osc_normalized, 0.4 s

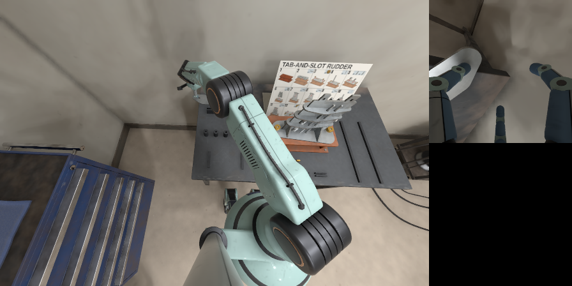R 679 351 812, 52 -2 -85, 85 -1 52, 114, tips 0 -66 147, 56 32 147, -57 32 146. Base. Camera 28 212 1501, 37 2 -93, 5 -100 0

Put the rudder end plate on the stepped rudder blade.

[0.010, 0.019, 0.003, 0.006, 0.003, -0.005, -0.60, 0.000, 0.007, 0.003, 0.000, 0.000, 0.000, 0.000, 0.000, 0.000, 0.000, 0.000, 0.000]
